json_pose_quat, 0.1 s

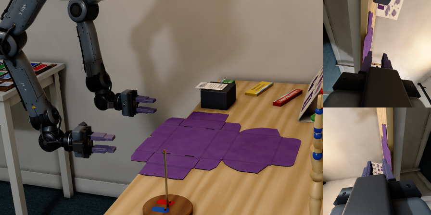R 93 -175 52, 100 8 0, 0 0 -100, 30. L 95 180 53, 100 -9 0, 0 0 100, 30. Base. Camera 809 -1534 730, -34 87 -35, 94 35 -5
{"right": {"position": [0.093, -0.175, 0.052], "rotation": [0.520, -0.521, 0.478, -0.479], "gripper": 0.030}, "left": {"position": [0.095, 0.180, 0.053], "rotation": [0.523, 0.523, 0.477, 0.475], "gripper": 0.030}, "base": [0.000, 0.000, 0.000]}

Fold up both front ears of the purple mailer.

{"right": {"position": [0.102, -0.171, 0.035]}, "left": {"position": [0.105, 0.183, 0.036]}}
